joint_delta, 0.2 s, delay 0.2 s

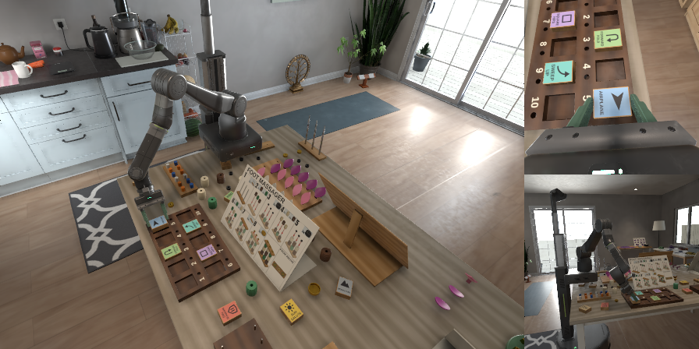R joints 66 64 68 48 43 -101, 372 -536 59, 56 0 -83, 0 -100 0, 67. Torso joints 532. Base. Camera 1301 -629 1042, -63 42 -65, 53 84 3

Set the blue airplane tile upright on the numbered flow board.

R500509496504496494489 B500500500
